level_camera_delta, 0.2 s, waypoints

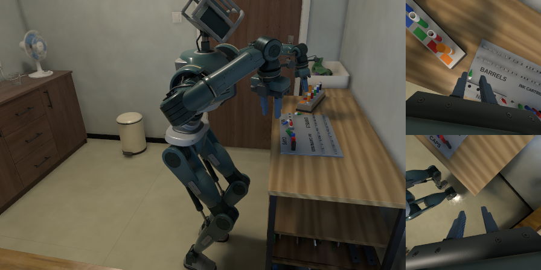R 200 374 870, 13 99 12, 70 -1 -71, 36. L 522 525 1522, 24 97 -1, -3 0 -100, 28. Base. Camera 1486, -2 45 89, 100 5 0

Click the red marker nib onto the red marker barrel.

R500501500 L469515453500485501500
